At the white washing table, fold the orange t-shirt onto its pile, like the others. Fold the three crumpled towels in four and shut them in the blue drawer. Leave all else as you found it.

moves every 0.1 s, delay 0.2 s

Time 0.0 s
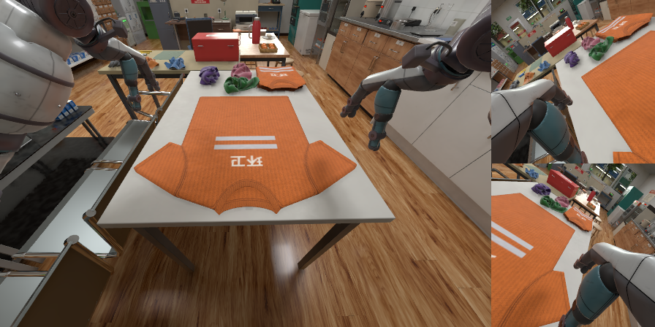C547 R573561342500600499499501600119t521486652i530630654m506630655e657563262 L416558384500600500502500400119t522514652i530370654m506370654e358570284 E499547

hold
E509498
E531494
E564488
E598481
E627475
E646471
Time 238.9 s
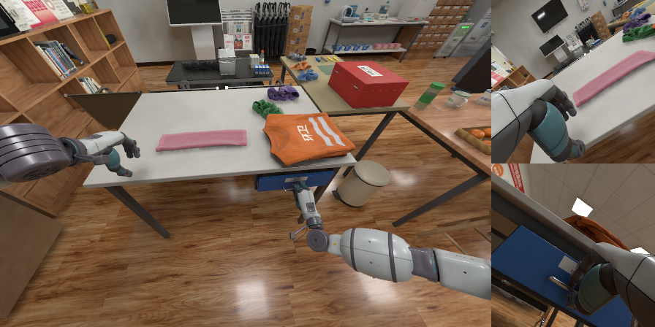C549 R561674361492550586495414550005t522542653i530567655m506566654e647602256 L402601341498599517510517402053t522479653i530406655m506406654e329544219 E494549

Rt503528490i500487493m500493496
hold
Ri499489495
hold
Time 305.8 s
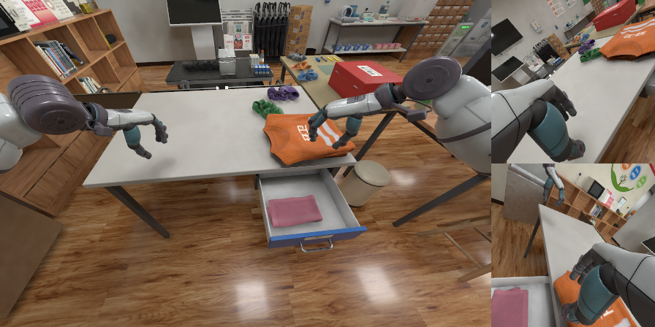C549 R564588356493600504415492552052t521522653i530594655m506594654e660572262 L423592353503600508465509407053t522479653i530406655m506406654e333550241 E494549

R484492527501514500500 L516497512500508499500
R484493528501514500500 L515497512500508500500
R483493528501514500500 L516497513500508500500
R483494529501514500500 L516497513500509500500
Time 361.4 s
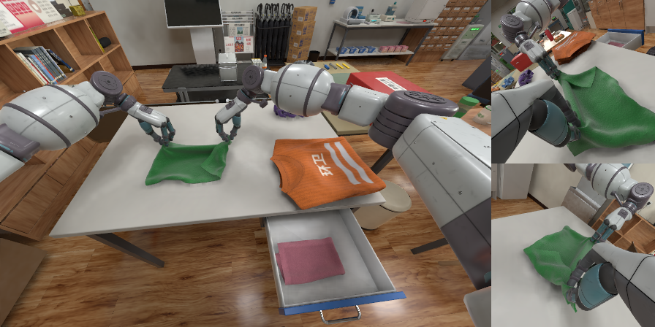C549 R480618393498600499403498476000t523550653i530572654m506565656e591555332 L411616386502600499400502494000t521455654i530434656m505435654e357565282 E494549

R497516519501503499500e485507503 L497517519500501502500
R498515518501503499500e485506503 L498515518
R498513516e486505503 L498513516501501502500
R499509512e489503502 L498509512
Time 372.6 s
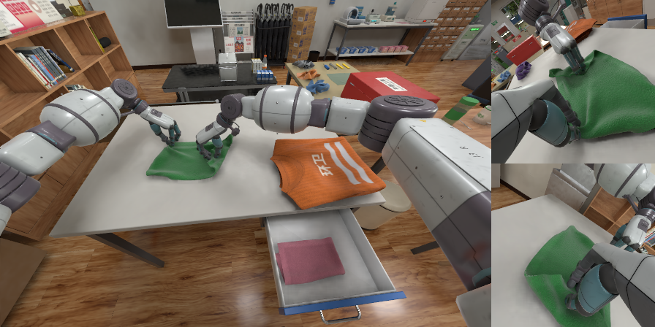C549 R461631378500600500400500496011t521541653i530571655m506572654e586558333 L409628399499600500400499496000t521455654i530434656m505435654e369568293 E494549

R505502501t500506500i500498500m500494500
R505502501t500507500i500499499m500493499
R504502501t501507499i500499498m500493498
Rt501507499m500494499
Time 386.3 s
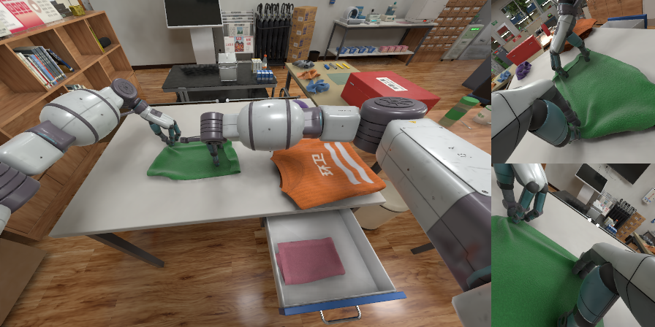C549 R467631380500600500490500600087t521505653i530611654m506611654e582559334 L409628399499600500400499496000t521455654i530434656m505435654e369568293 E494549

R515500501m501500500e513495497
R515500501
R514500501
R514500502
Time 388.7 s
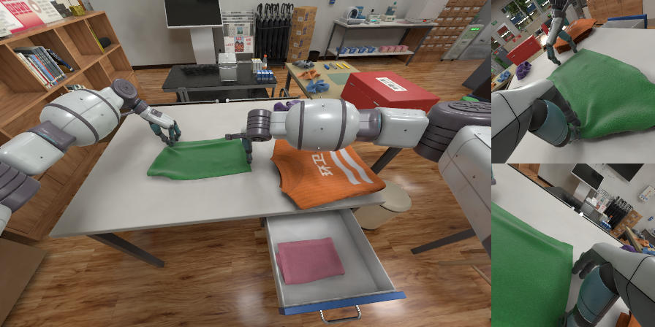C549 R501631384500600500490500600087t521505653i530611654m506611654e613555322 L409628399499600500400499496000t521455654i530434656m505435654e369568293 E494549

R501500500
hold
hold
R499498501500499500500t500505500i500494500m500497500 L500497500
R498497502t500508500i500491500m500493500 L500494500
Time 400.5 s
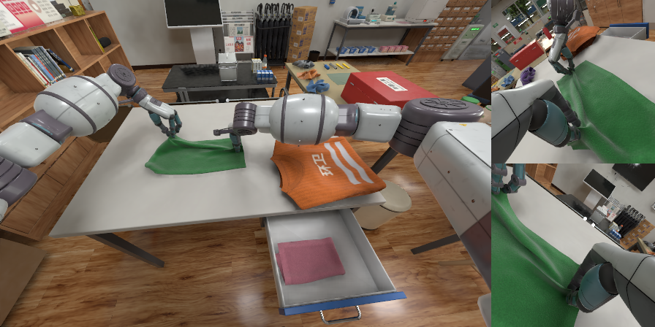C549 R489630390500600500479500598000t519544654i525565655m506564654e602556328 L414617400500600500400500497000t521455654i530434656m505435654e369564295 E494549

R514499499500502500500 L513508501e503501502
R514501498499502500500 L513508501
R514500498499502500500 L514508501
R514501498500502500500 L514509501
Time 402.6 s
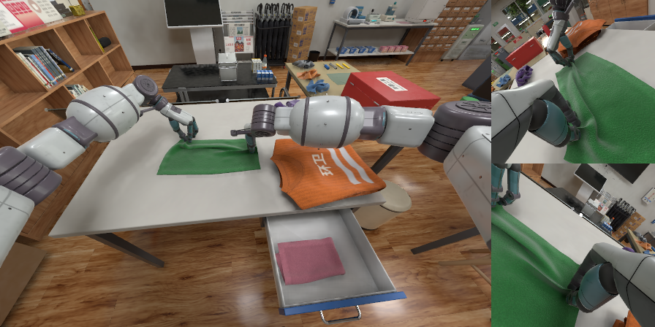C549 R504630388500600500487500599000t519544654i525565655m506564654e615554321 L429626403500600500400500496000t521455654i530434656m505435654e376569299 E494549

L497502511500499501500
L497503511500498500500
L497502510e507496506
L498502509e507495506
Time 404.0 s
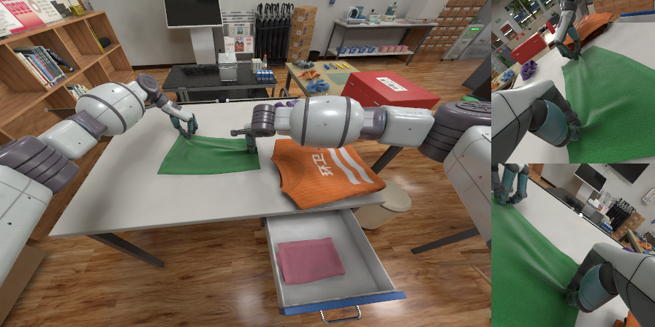C549 R504630388500600500487500599000t519544654i525565655m506564654e615554321 L427628411500600500400500493000t521455654i530434656m505435654e383567305 E494549

Lt501523500i502473499m501472501
Lt501528500i501473499m501477500
Lt500515500i501486499m500491499
Lt500505500i500496500
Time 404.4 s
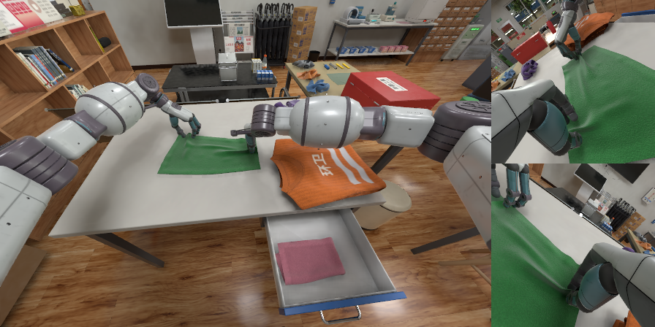C549 R504630388500600500487500599000t519544654i525565655m506564654e615554321 L427627411500600500400500493038t521470654i529413655m506410655e383567305 E494549

Lt500499500
hold
Li500501500
hold
L500499501
L499498501
hold
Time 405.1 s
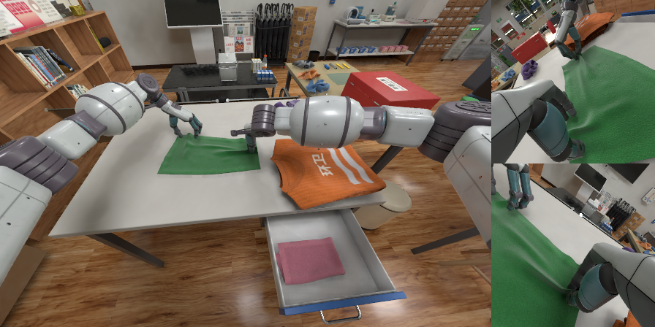C549 R504630388500600500487500599000t519544654i525565655m506564654e615554321 L427627411500600500400500493053t522478653i530406655m506405654e383567305 E494549

L499498500
hold
L500498501
L500499501
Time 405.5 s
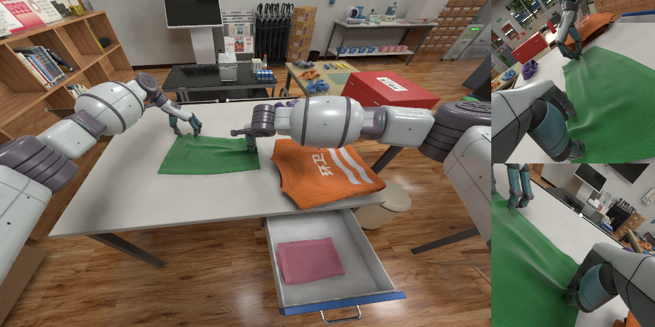C549 R504630388500600500487500599000t519544654i525565655m506564654e615554321 L426627412500600500400500493052t522478653i530406655m506405654e383567305 E494549

hold
hold
hold
L499497499501498500500
L498494497501495500500
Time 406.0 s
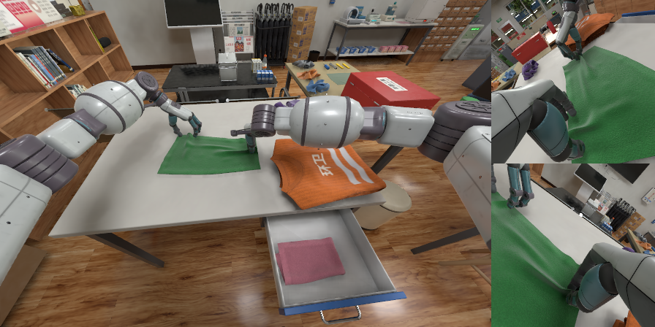C549 R504630388500600500487500599000t519544654i525565655m506564654e615554321 L426626412500600500400500493052t522478653i530406655m506405654e383567305 E494549

L496491495500492500500
L496488495500489499500
L495486494500486499500
L494486493500484499500
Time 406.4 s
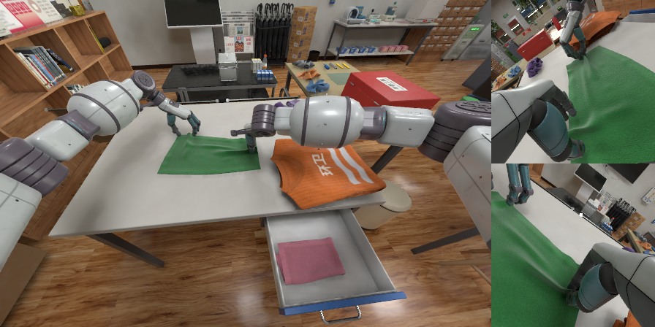C549 R504630388500600500487500599000t519544654i525565655m506564654e615554321 L425624411499600500401499485052t522478653i530406655m506405654e380567303 E494549

L494488492500483499500
L494491491501483500500e475496480
L495495491501484500500e476495479
L495498491500484500500
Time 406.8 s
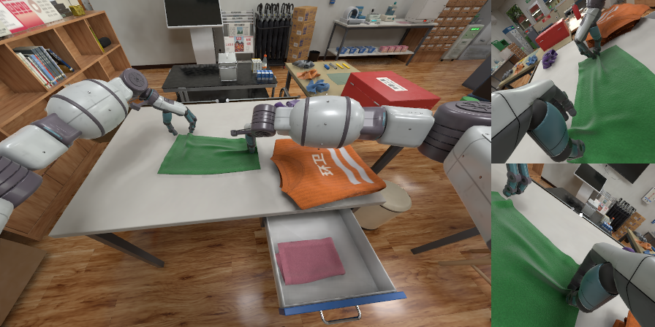C549 R504630388500600500487500599000t519544654i525565655m506564654e615554321 L423618408500600500407500463052t522478653i530406655m506405654e370566295 E494549

L495501490500484499500
L494501490500483499500
L494500489500483499500
L495500489500483500500
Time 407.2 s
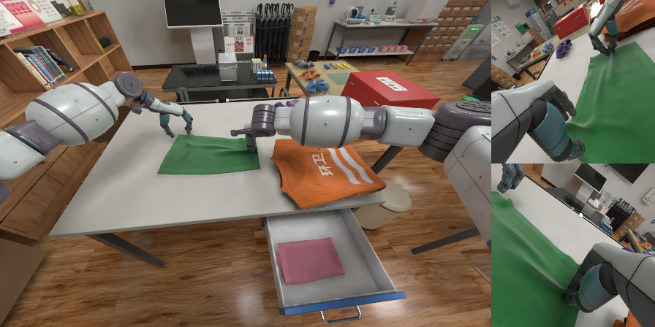C549 R504630388500600500487500599000t519544654i525565655m506564654e615554321 L421618404500600501418500443052t522478653i530406655m506405654e361565287 E494549

L495501489500484500500
L495501489500484500500
L494501489500484500500e486493483
L494501489501483500500
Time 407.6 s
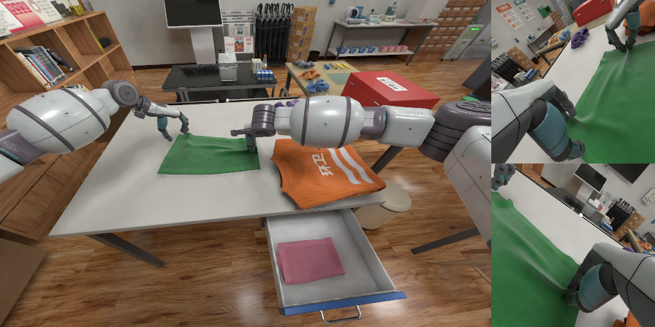C549 R504630388500600500487500599000t519544654i525565655m506564654e615554321 L419618400500600500434500425052t522478653i530406655m506405654e355564280 E494549

L494501489501483500500
L496501489500483500500
L495501490500484500500
L496501490500484500500
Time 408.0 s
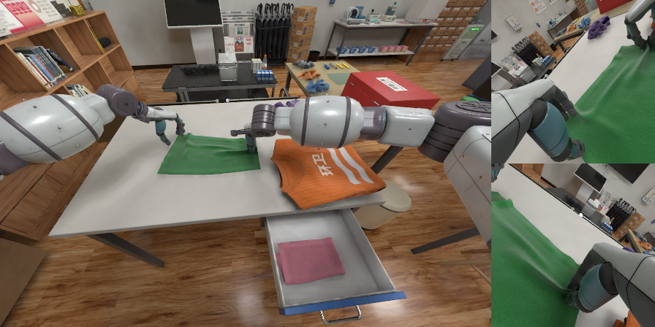C549 R504630388500600500487500599000t519544654i525565655m506564654e615554321 L417618395500600501454501411052t522478653i530406655m506405654e350562273 E494549

L495502490500483500500
L496501490500483500500
L496502491500483500500e496499494
L496504491500484500500e497499495
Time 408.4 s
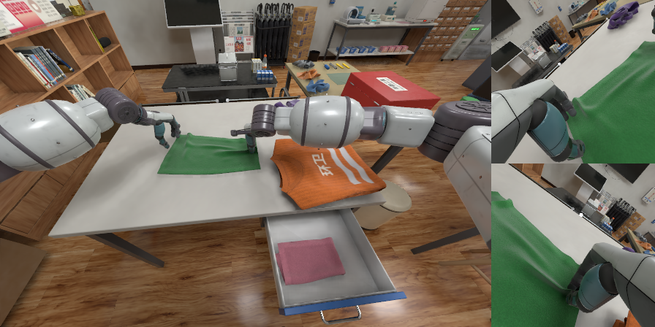C549 R504630388500600500487500599000t519544654i525565655m506564654e615554321 L415619391500600501476501403052t522478653i530406655m506405654e347562268 E494549

L496506493499485500500
L497507494499487500500
L498506495500490500500
L499504496500493500500
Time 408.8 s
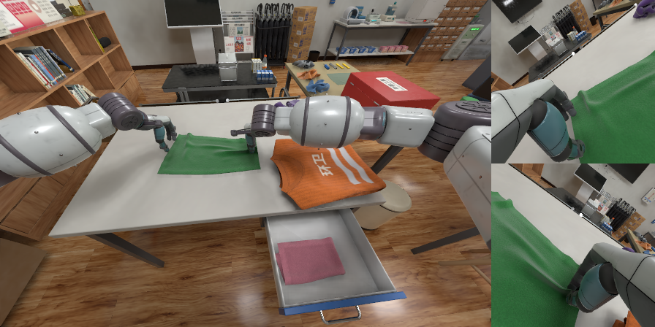C549 R504630388500600500487500599000t519544654i525565655m506564654e615554321 L413620388501600501498501400052t522478653i530406655m506405654e346562266 E494549

hold
L500501500
hold
hold
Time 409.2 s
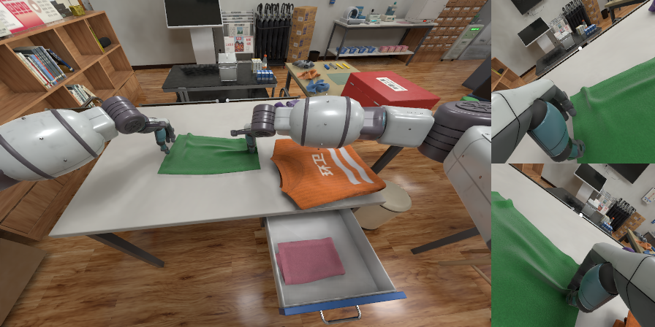C549 R504630388500600500487500599000t519544654i525565655m506564654e615554321 L413622387501600501506501400052t522478653i530406655m506405654e346563266 E494549

hold
L500502500
L501504500500501501500
L502506500500502501500
L503508500500503500500
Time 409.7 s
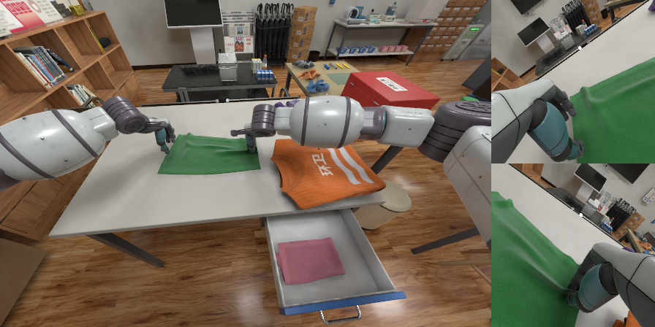C549 R504630388500600500487500599000t519544654i525565655m506564654e615554321 L413622387501600501506501400052t522478653i530406655m506405654e346563266 E494549

L503510500499504500500
L503511501499504500500
L503510501500504500500
L503509501500504500500
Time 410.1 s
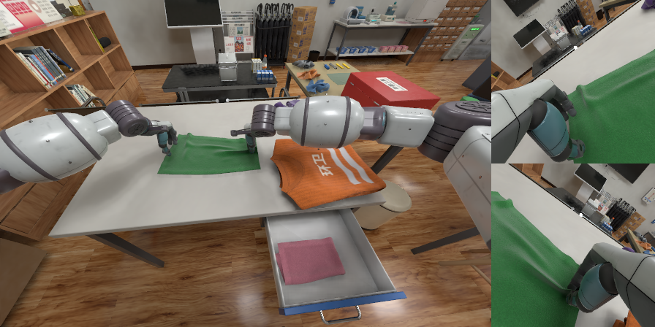C549 R504630388500600500487500599000t519544654i525565655m506564654e615554321 L414626387500600500501500400052t522478653i530406655m506405654e346564266 E494549

L502507500500503500500
L502505500500502500500
L501503500
hold
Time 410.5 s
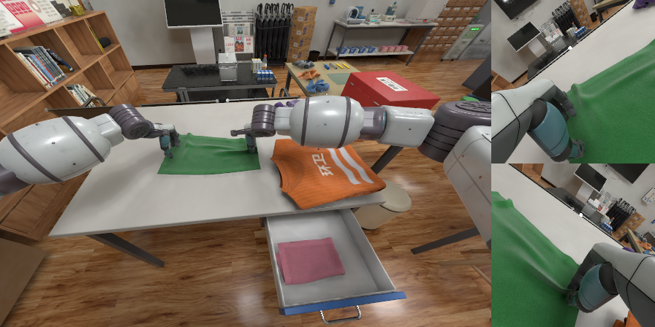C549 R504630388500600500487500599000t519544654i525565655m506564654e615554321 L415629387500600500497500400052t522478653i530406655m506405654e347566267 E494549

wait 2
L500501500
L500502500
L500503500
L500504500
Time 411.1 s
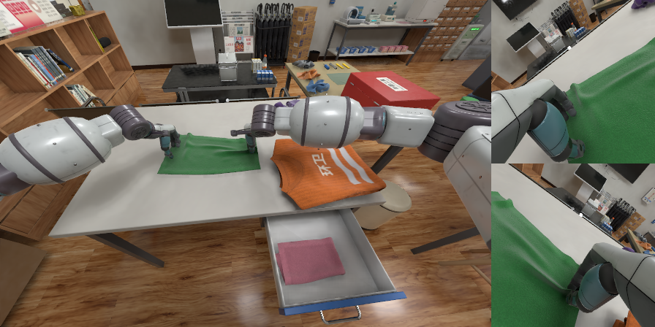C549 R504630388500600500487500599000t519544654i525565655m506564654e615554321 L415630387500600500496500400052t522478653i530406655m506405654e347566267 E494549

L500504500
L500504500
L500504500
L500504500m500500501
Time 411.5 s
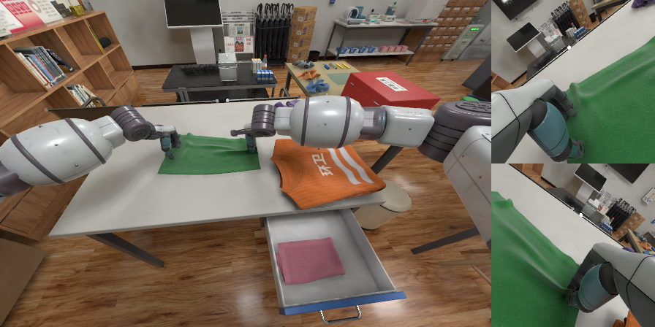C549 R504630388500600500487500599000t519544654i525565655m506564654e615554321 L415631387500600500496500400052t522478653i530406654m506406654e347567267 E494549

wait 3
Li500499500
hold
hold
Lt500496500i500503500m500503500
Lt500495500i500504500m500505500
hold
Lt500495500i500504500m500505500
Li500504500m500505500
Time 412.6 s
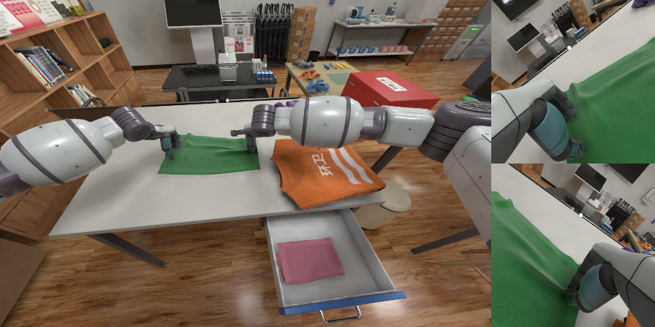C549 R504630388500600500487500599000t519544654i525565655m506564654e615555321 L415631387500600501496501400048t521477653i530408654m506408654e347567267 E494549

Lt500496500i500504500
Lt500495500i500504500m500505500
Lt500495500i500504500m500504500
Lt500495500i500504500m500504500
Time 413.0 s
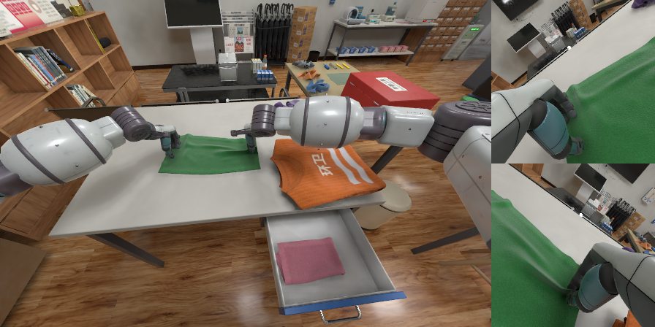C549 R504630388500600500487500599000t519544654i525565655m506564654e615555321 L415631387500600500496500400040t521473653i530412654m506413654e347567267 E494549

Lt500495499i500504500m500504500
Lt500495499i500504500m500504500
Lt500495500i500504500m500504500
Li500504500m500504500
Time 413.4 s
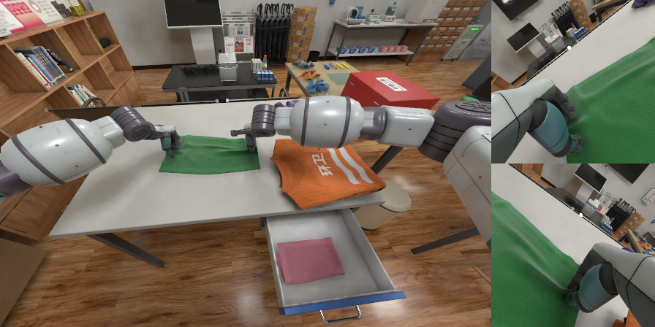C549 R504630388500600500487500599000t519544654i525565655m506564654e615555321 L415631387500600500496500400032t521469653i529416654m506418654e347567267 E494549

Lt500497500i500505500m500504500
L499505499t500495500i500505500m500504500
Lt500495500i500505500m500504500
L499504499t500495500i500505500m500504500
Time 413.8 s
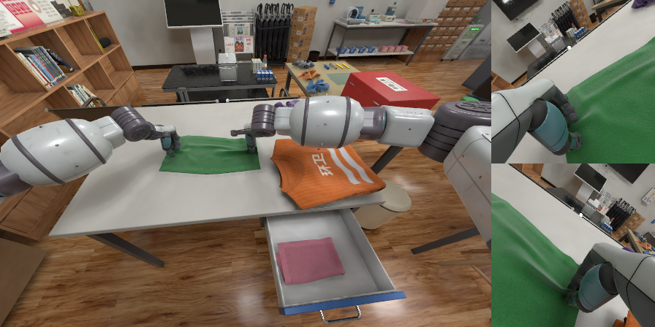C549 R504630388500600500487500599000t519544654i525565655m506564654e615555321 L415631387500600500496500400023t521465653i529420655m506423654e347567267 E494549

Lt500495500i500505500m500504501
Lt500494500i500506500m500504501
Lt500494500i500506500m500505500
Lt500493499i500507499m500506499
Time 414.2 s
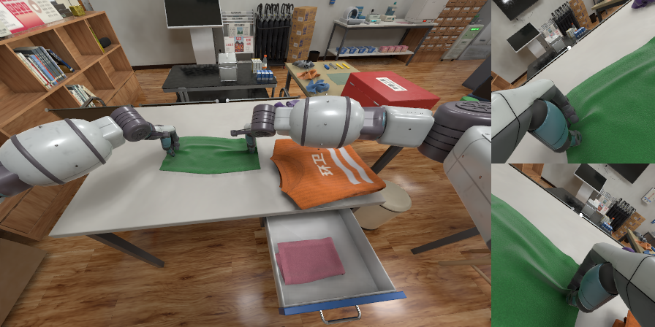C549 R504630388500600500487500599000t519544654i525565655m506564654e615555321 L415631387500600500496500400014t521460654i529425655m506427654e347567267 E494549

Lt500492499i500507499m500506499
Lt500492499i500507499m500506500
L500504500i500506500m500505500
Lt500499499i500503500m500506500
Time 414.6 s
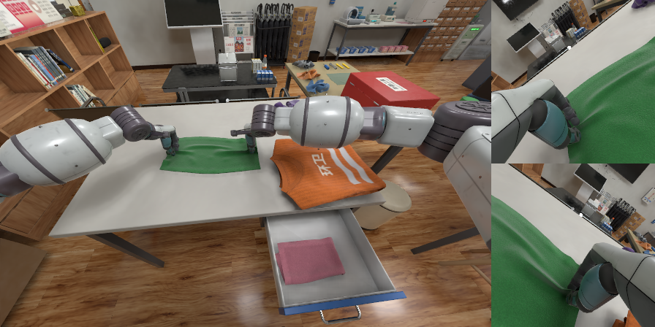C549 R504630388500600500487500599000t519544654i525565655m506564654e615555321 L415631387500600500496500400003t522456654i529431655m506433654e347567267 E494549

Lt500490497i500506498m500503498
Lt501479493i500512495m501506496
L500504499t503469489i499518492m501508495
Lt503468487i499519491m501510495
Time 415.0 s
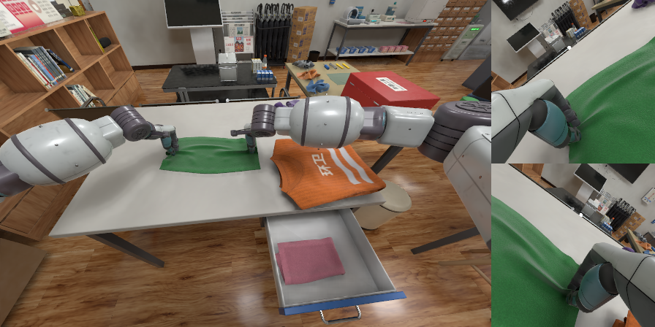C549 R504630388500600500487500599000t519544654i525565655m506564654e615555321 L415631387500600500496500400001t522456654i530434655m505436655e347567267 E494549

Li499519492
hold
hold
L499505500t504469488
hold
L499504499
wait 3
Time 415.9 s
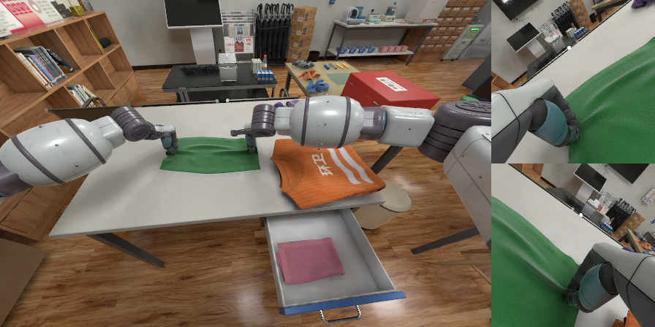C549 R504630388500600500487500599000t519544654i525565655m506564654e615555321 L415631387500600500496500400000t521454654i527434655m505436654e347567267 E494549

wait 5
L499505500
hold
hold
L499504500
hold
hold
hold
R500496501 L499500500
R500491501 L499494499500499500500
R500484502500501500500 L499485499500498500500
R500480501 L499477499500497500500
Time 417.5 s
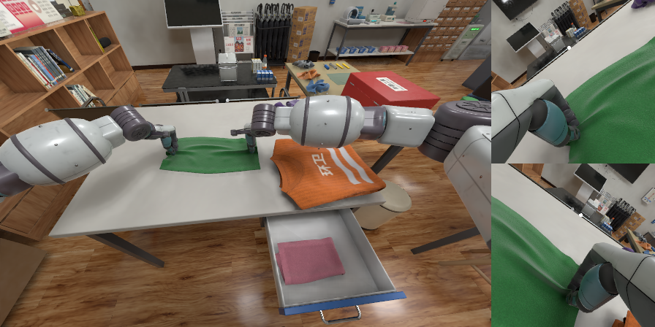C549 R505629388500600500487500599000t519544654i525565655m506564654e615554321 L415630387500600500496500400000t520454654i527434655m505436654e347567267 E494549

R499474500500502500500e500487502 L498471499500497500500
R499472500500502500500e501483502 L498469497499497500500
R498469498 L497467496500497500500
R498469496500501500500 L495467493
